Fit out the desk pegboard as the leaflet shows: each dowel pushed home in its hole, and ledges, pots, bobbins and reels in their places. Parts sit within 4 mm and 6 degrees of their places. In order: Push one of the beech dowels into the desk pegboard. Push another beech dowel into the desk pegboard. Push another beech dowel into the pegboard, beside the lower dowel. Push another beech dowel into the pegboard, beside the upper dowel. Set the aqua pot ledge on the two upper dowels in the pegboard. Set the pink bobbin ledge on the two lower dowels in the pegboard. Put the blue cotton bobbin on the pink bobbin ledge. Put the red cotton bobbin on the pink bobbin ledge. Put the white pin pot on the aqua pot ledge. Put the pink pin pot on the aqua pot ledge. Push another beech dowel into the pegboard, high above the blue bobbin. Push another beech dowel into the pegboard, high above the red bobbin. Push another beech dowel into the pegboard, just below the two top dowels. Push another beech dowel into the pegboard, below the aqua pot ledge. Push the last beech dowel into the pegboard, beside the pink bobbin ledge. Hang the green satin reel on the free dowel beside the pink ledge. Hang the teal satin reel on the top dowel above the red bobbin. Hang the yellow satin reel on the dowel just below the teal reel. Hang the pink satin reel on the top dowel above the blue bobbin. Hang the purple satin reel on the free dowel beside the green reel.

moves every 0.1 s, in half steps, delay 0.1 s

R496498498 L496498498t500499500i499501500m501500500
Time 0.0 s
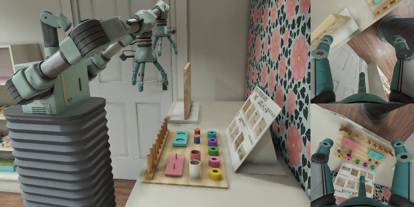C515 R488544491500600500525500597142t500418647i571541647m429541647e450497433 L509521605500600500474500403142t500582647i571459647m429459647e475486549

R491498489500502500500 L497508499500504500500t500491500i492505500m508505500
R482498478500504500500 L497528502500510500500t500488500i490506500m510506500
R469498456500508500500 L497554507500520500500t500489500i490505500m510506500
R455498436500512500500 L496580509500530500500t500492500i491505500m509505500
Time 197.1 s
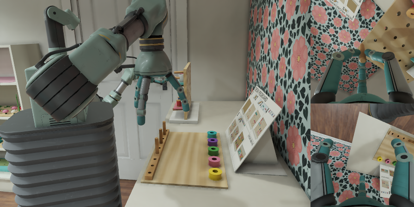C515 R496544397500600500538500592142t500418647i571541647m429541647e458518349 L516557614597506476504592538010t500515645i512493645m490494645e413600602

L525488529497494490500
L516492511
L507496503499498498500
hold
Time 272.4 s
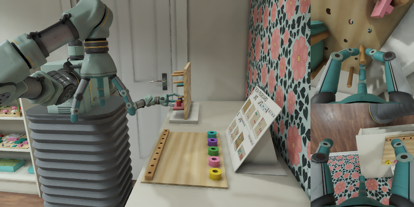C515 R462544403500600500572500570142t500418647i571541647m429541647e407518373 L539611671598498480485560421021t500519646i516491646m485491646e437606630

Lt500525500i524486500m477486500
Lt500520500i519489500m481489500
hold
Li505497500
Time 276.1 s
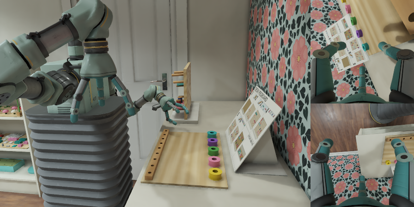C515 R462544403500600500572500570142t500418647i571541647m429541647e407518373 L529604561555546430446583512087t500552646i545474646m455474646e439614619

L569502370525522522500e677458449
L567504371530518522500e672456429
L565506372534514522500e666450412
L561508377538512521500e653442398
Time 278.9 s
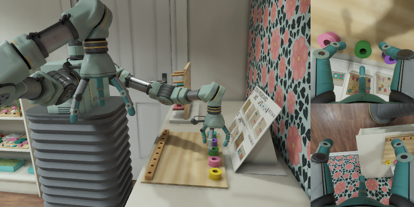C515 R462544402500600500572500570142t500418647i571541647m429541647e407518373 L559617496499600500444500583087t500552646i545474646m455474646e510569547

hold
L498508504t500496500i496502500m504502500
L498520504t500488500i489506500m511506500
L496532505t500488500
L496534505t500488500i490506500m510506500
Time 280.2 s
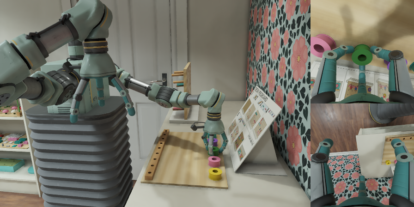C515 R462544402500600500572500570142t500418647i571541647m429541647e407518373 L559625497499600500444500583046t500531646i527484647m473484646e509572547

Lt500488496i485509494m515509494
L497494502
L495482503
L494468506500498500500
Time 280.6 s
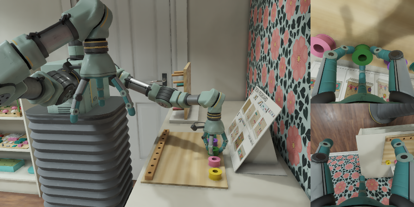C515 R462544402500600500572500570142t500418647i571541647m429541647e407518373 L559625497499600500444500583043t500530646i525486646m474485646e509572547

L490452515497492499500
L483444526493484497500
L476442542486478492500
L468444555478476490500
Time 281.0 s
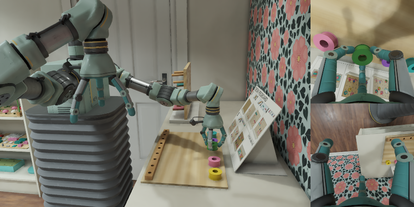C515 R462544402500600500572500570142t500418647i571541647m429541647e407518373 L558619498500600499441501581043t500530646i525486646m474485646e510572550

L464448564468478486500
L461450568461482486500e479550627
L459450571457486484500
L456448578455488483500
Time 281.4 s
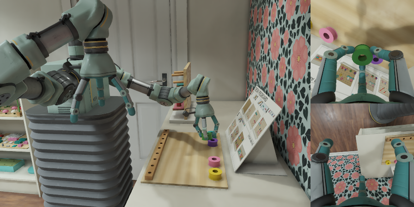C515 R462544403500600500572500570142t500418647i571541647m429541647e407518373 L552609508509598481431520570043t500530646i525486646m474485646e510577570

L451444585455490483500
L449442594455490483500e433550629
L446440605455492483500e422548626
L444440613456492482500e410544626
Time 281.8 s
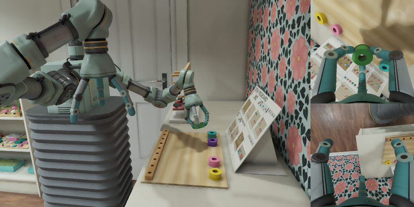C515 R462544402500600500572500570142t500418647i571541647m429541647e407518373 L546602519519590460430541559043t500530646i525486646m474485646e502586592

L441442619457492484500e399538624
L442446624460492484500e389532618
L441452627463492485500e379528610
L443458630467492485500e372526598
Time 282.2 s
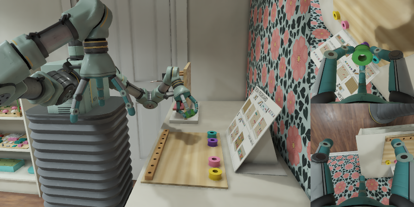C515 R462544403500600500572500570142t500418647i571541647m429541647e407518373 L537591540530573439433562541043t500530646i525486646m474485646e486593613

L442466633470490485500e366526583
L445472634473488486500e362528565
L446482635476486487500e362530546
L449490636478484487500e366534525
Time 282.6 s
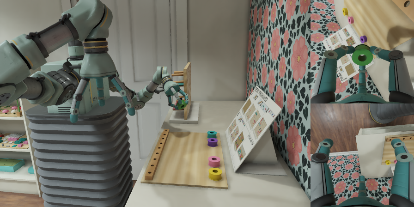C515 R462544403500600500572500570142t500418647i571541647m429541647e407518373 L528585561540559430436573526043t500530646i525486646m474485646e464597629

L451500639481482488500e371538507
L454508640483480487500e380542491
L456516641483476487500e391544477
L460524639483474487500e402544466
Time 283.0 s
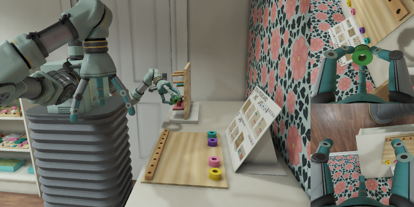C515 R462544403500600500572500570142t500418647i571541647m429541647e407518373 L521585583551548428440580511043t500530646i525486646m474485646e442603632

L464532638481470488500e416544457
L467540639481468488500e431542451
L472546636480464486500e447544443
L475550632478462487500e462542441
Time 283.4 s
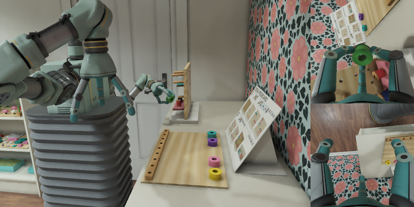C515 R462544403500600500572500570142t500418647i571541647m429541647e407518373 L517588603563538433445584495043t500530646i525486646m474485646e427610626

L479552627477460486500e479540438
L483554622476460487500e494536440
L489552617475460485500e509534445
L493550609473460486500e521530450
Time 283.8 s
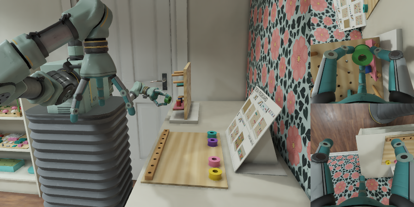C515 R462544403500600500572500570142t500418647i571541647m429541647e407518373 L514597627581523446457586471043t500530646i525486646m474485646e422616617

L498546602470460485500
L501542595470462485500
L505538590467464485500
L510536587467466485500
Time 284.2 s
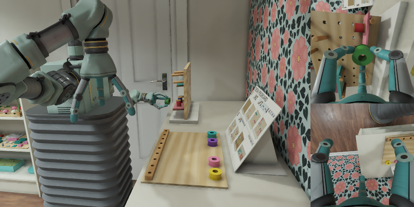C515 R462544403500600500572500570142t500418647i571541647m429541647e407518373 L514604644592508462472582450043t500530646i525486646m474485646e426620610

L517532590465470488500e551500495
L523528593461478493500i487509494e553488517
L531524598458486500500e551470549
L537518599456492505500e545456571
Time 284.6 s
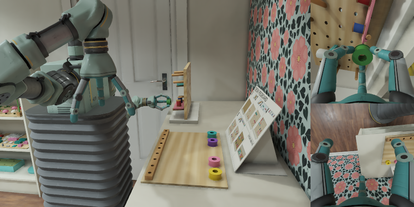C515 R462544403500600500572500570142t500418647i571541647m429541647e407518373 L518609660597496476486571431043t500530646i526486646m474485646e433621609

L537510588460498508500e540452574
L532504569467500508500e534454564
L520500541480500505500
L510498520
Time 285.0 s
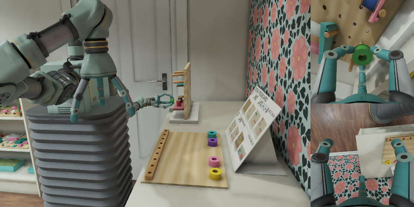C515 R462544403500600500572500570142t500418647i571541647m429541647e407518373 L523611672597494478485555418043t500530646i526486646m475485646e440613620

hold
hold
hold
hold
hold
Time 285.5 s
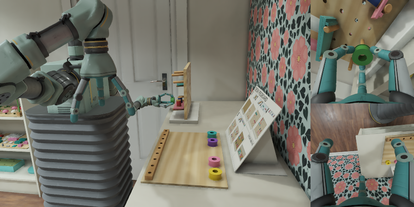C515 R462544403500600500572500570142t500418647i571541647m429541647e407518373 L525611675598495479485552416043t500530646i526486646m475485646e441611622

Lt500488496m513509495
L500500500
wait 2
L499498498
hold
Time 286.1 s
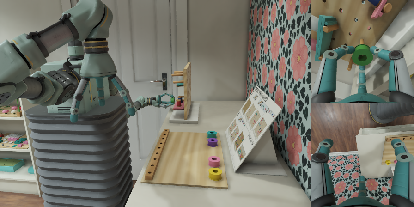C515 R462544403500600500572500570142t500418647i571541647m429541647e407518373 L525612675598495479485552416043t500530646i525486646m474486646e441611622

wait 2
L503496498
L509494495501498502500
L516494492
L521494492
L528494492
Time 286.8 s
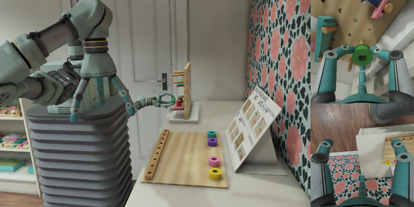C515 R462544403500600500572500570142t500418647i571541647m429541647e407518373 L526612674598495479485552416043t500530646i525486646m474486646e442612621

L534494491
L540494492
L544496492
L545496494
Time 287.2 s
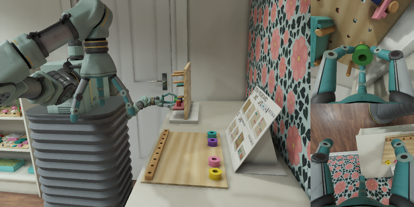C515 R462544403500600500572500570142t500418647i571541647m429541647e407518373 L532611673598496480485552416043t500530646i525486646m474486646e445612621

L545496494
R497498499 L538498493498500501500
L527500495
L515498498
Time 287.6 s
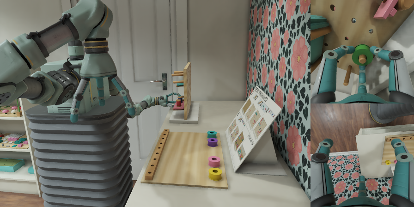C515 R462544403500600500572500570142t500418647i571541647m429541647e407518373 L539611672598496480485552416043t500530646i525486646m474486646e451610621

L506498499
hold
hold
hold
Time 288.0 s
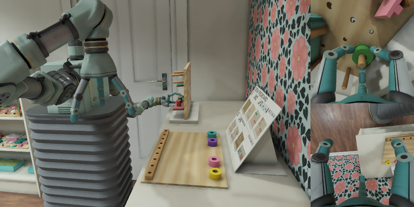C515 R462544403500600500572500570142t500418647i571541647m429541647e407518373 L542611671598496480485551416043t500530646i525486646m474486646e452610621

Lt500494498i493504498m507504498
Lt500501500i499500500m501500500
L496498500t500502500i501499500m499499500
Lt500502500i502499500m498499500
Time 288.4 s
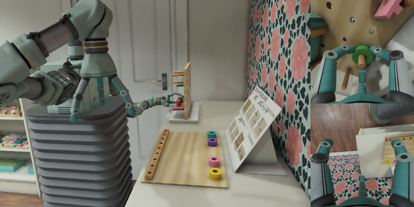C515 R462544403500600500572500570142t500418647i571541647m429541647e407518373 L542611671598496480485551415045t500531646i526486646m473485646e452610621

Lt500503500i503498500m497498500
Lt500507500i507496500m493496500
Lt500515500i514492500m486492500
Lt500516500i515491500m485491500
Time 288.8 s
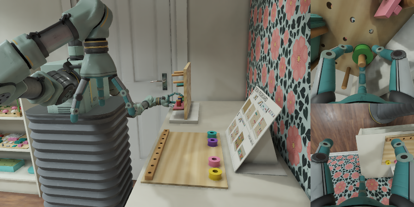C515 R462544403500600500572500570142t500418647i571541647m429541647e407518373 L541611671598496480485551415057t500537646i531483646m468482646e452610621

Lt500512500
Li506496500
hold
hold
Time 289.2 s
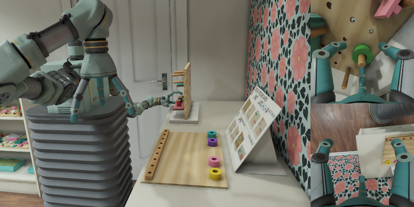C515 R462544403500600500572500570142t500418647i571541647m429541647e407518373 L541611671598496480485551415087t500552646i545475646m455474646e452610621

L494496501
L485496502
L468498505
L448500506502500499500
L426498498504500500500
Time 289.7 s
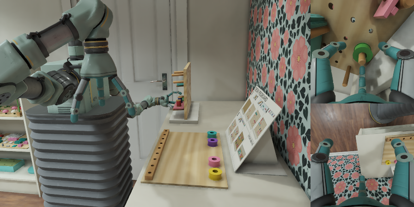C515 R462544403500600500572500570142t500418647i571541647m429541647e407518373 L539611671598496480484551415087t500552646i545474646m455474646e451610621

L409498485508500498500e438532474
L399494465512500497500
L395492446516500495500
L397486429519500496500
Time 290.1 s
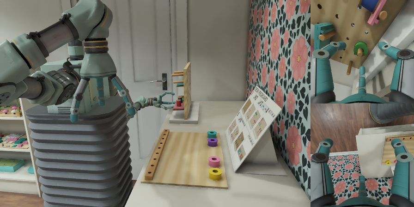C515 R462544403500600500572500570142t500418647i571541647m429541647e407518373 L524611669598496480485555418087t500552646i545474646m455474646e441615618

L401480417520500495500
L408474406520500495500e424542413
L418472395519500496500e432536406
L432468387518502499500e439530406
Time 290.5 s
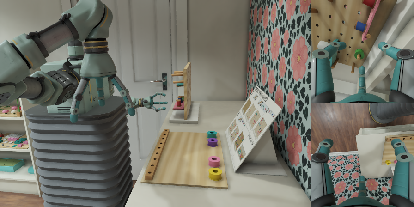C515 R462544403500600500572500570142t500418647i571541647m429541647e407518373 L508609656598497480487564425087t500552646i545474646m455474646e426622606

L447468378517506501500e439522415
L463468377519512508500e443512436
L480470381519520516500e445502468
L497472390517526525500e452492501
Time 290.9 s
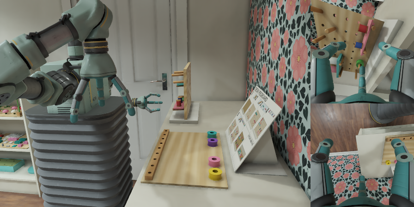C515 R462544402500600500572500570142t500418647i571541647m429541647e407518374 L500604636597501477483571432087t500552646i545474646m455474646e416627591

L512476399514528531500e461484533
L524480404512530535500e473478556
L534484405511530538500e491474573
L545486400509530539500e511472584
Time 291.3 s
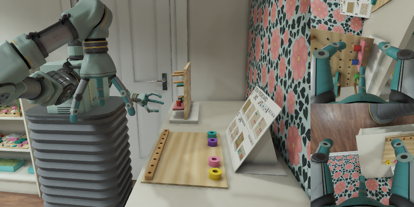C515 R462544402500600500572500570142t500418647i571541647m429541647e407518374 L501601621592518466464573441087t500552646i545474646m455474646e409625593

L556488396510528540500e536470595
L567490394509524541500e563466600
L578492393509522541500e591462601
L583496394508518540500e616458596
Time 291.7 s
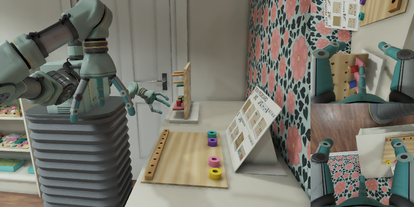C515 R462544403500600500572500570142t500418647i571541647m429541647e407518373 L511600601577542452437563454087t500552646i545474646m455474646e413620608

L589498395509514539500e637452583
L589502400510510536500e649446569
L589502407512508535500e655442552
L586504413511506533500e656442530
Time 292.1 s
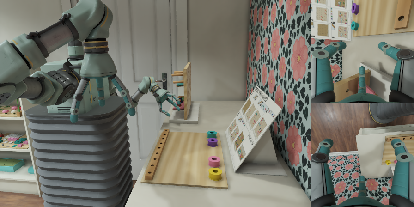C515 R462544403500600500572500570142t500418647i571541647m429541647e407518373 L525601583562560449422550463087t500552646i545474646m455474646e434613622

L585506421511504531500e653444510
L582508427513502529500e646446491
L582508430515500528500e640448476
L578510432517498527500e634450459
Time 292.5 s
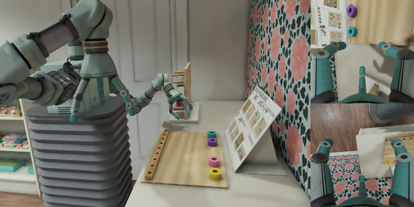C515 R462544403500600500572500570142t500418647i571541647m429541647e407518373 L537602571550572452414539468087t500552646i545474646m455474646e458604625

L578512432517498527500e629452443
L578516432519498528500e625452429
L576518433523498530500e622448420
L573520435526498531500e616446409
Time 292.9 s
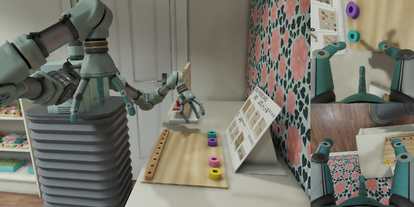C515 R462544403500600500572500570142t500418647i571541647m429541647e407518373 L551606559536585462408526471087t500552646i545474646m455474646e480596617

L569522440529498529500
L561524447529500529500
L551526453532500530500
L542528461532500530500
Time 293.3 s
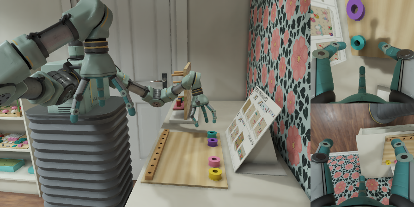C515 R462544402500600500572500570142t500418647i571541647m429541647e407518373 L562611549520595476405514473087t500552646i545474646m455474646e497587602

L533528466533500527500
L524526474529502525500
L516522481524502521500
L508514490518502515500
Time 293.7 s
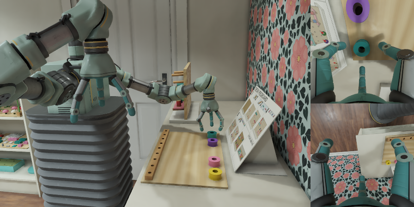C515 R462544402500600500572500570142t500418647i571541647m429541647e407518373 L567615544506599492403504475087t500552646i545474646m455474646e507578587

L502506496
hold
hold
L497498502
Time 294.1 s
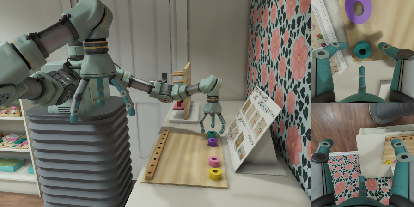C515 R462544402500600500572500570142t500418647i571541647m429541647e407518373 L568617543500600500403500476087t500552646i545474646m455474646e510575580

hold
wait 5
L496508505t500491500i492504500m508504500
L496520505t500488500i489506500m511506500
L496530505t500488500i489506500m511506500
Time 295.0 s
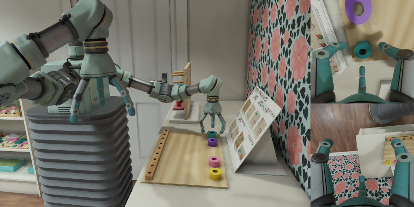C515 R462544402500600500572500570142t500418647i571541647m429541647e407518373 L568618543500600500403500476087t500552646i545474646m455474646e510575580

L497532502t500488500i490506500m510506500
L497526502t500488500i490506500m510506500
L497518502t500498500i497502500m502502500
Lt500494498i492505498m508505498
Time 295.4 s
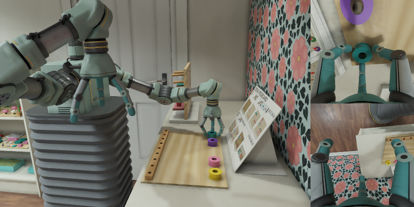C515 R462544402500600500572500570142t500418647i571541647m429541647e407518373 L568623543500600500403500476053t500533646i530483646m470482646e509578580

Lt500499500i499501500m501501500
L497486502t500494499i494503499m506503499
L496470505499500498500t500490497i488506496m511506496
L494448513496500498500t500487496i484509494m516509494e505484516
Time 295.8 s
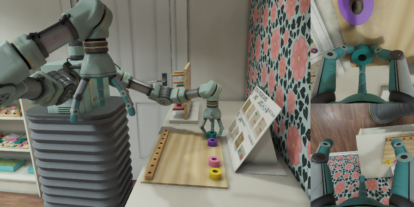C515 R462544402500600500572500570142t500418647i571541647m429541647e407518373 L568624543500600500403500476047t500531646i527484646m472484646e508579580

L491430524493500492500e503482536
L486418539488500488500e495484561
L484414551484500484500e488486577
L484424551481500484500
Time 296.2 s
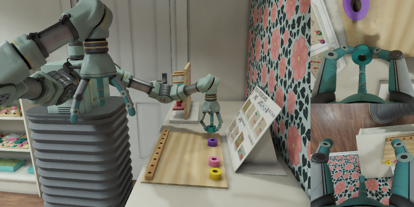C515 R462544402500600500572500570142t500418647i571541647m429541647e407518373 L567617545502600498403502476043t500529646i525485646m474485646e509576585

L487440545481502484500
L491462528
hold
hold
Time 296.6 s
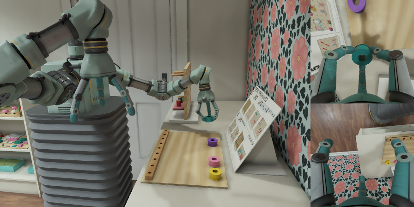C515 R462544403500600500572500570142t500418647i571541647m429541647e407518373 L565604553512598487403509476043t500529646i525485646m474485646e506575597

hold
hold
hold
B500497500
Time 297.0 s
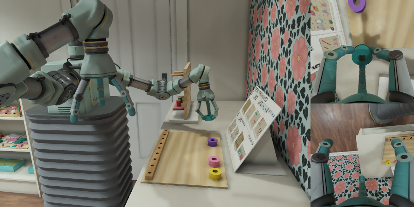C515 R462544402500600500572500570142t500418647i571541647m429541647e407518373 L565604553513598486403509476043t500529646i525485646m474485646e505575598

B500487500
B500474500
B500461501
B500452501
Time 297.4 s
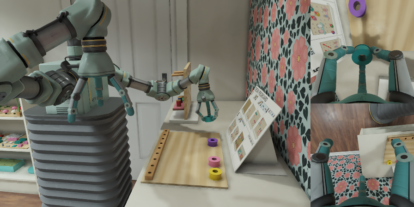C515 R461543398500600499572501570142t500418647i571541647m429541647e406518368 L564604548512598485403509476043t500529646i525485646m474485646e504575593

B500445500
B500443500
B500444501
B500450501
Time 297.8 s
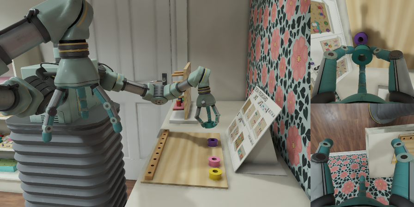C515 R456544373500600501572500570142t500418647i571541647m429541647e402518347 L560603524513598486403509476043t500529646i525485646m474485646e500575572

B500459500
B500471500
B500484500
hold
